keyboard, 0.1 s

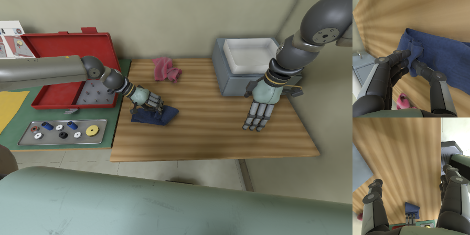R 275 422 297, 0 100 1, -14 1 -99, 126, tips 0 -76 145, 23 74 147, 0 73 147, -23 74 147. L -87 541 382, 66 74 -8, -74 67 7, 4, tips 0 9 144, 23 -10 146, 0 -12 146, -23 -11 147. Base. Camera 586, 0 85 53, 100 0 0

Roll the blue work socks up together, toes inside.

L> z18 thumb 0 5 0 index 0 -4 0 middle 0 -5 0 ring 0 -5 0
